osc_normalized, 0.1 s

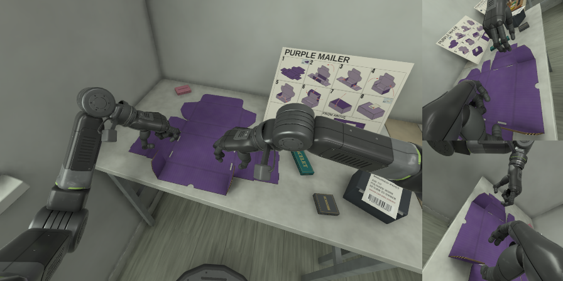R 417 -37 113, 11 -1 -99, 44 90 4, 47, tips 15 17 125, 23 78 126, 6 81 125, -10 40 66, -21 39 60. L 481 180 99, 3 -7 -100, -38 92 -7, 30, tips 16 -15 107, 16 -78 107, 6 -44 74, -10 -40 66, -21 -39 59. Base. Head 3 44. Camera 110 5 544, 67 4 -75, 5 -100 0

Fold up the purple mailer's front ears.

[-0.013, 0.000, -0.021, -0.023, -0.019, 0.077, 0.38, 0.000, 0.020, 0.000, 0.000, 0.000, 0.000, 0.000, -0.023, 0.000, 0.000, 0.000, 0.000, 0.000, 0.000, 0.000, 0.000, 0.000, 0.000, 0.000, 0.000, 0.000, 0.37, 0.000, 0.000, 0.000, 0.000, 0.000, 0.000, 0.000, 0.000, 0.000, 0.000, 0.000, 0.000, 0.000, 0.000, 0.000, 0.000, 0.000, 0.000, 0.000, 0.000]
